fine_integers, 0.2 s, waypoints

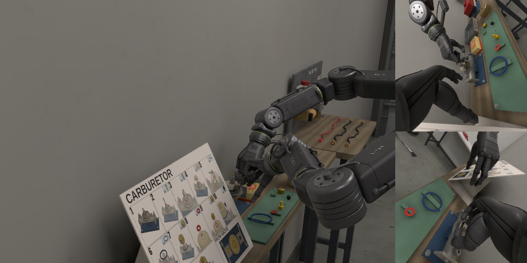R 553 -21 93, 16 1 -99, 0 100 1, 12, tips 14 21 91, 14 56 92, 5 36 59, -9 34 53, -18 33 48. L 496 129 128, 44 13 -89, -52 84 -13, 76, tips 12 5 104, 20 -83 106, 5 -84 106, -8 -34 56, -17 -33 50. Base. Camera 95 1419 661, 39 -88 -27, -91 -42 5
55278,-2057,9289,33,29796,212,1202,1430,2141,9072,1438,5567,9157,539,3638,5926,-876,3371,5296,-1814,3301,4780,49637,12859,12762,-7739,25513,-16,7623,1225,534,10444,2008,-8344,10578,498,-8354,10551,-797,-3356,5564,-1745,-3286,5004,0,0,0

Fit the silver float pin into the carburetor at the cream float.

57436,-230,9994,-255,29780,334,967,1412,2263,8956,1434,5322,9049,538,3638,5917,-889,3384,5279,-1787,3297,4771,49623,12858,12758,-7738,25517,-23,7622,1230,531,10446,2002,-8299,10578,494,-8337,10549,-798,-3358,5564,-1727,-3286,5017,-6,-1,1
